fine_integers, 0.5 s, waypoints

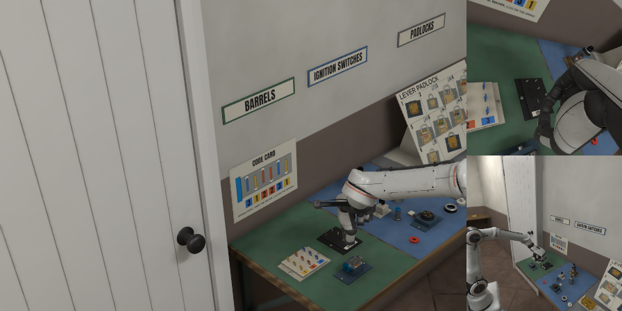R 594 97 61, -1 0 -100, 87 -50 -1, 0, tips 24 57 155, 26 75 157, 9 63 91, -14 60 82, -31 59 74. Base. Camera -526 939 1144, 79 -36 -49, -45 -89 -8
59397,9749,6052,-27113,-15719,128,0,2424,5668,15473,2640,7513,15674,899,6260,9136,-1439,5950,8214,-3075,5863,7431,0,0,0

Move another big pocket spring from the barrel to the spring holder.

61028,9384,4973,-24058,-20481,-393,0,2537,6089,15295,2756,7089,15443,894,6262,9126,-1465,5984,8211,-3023,5861,7409,30,-34,0
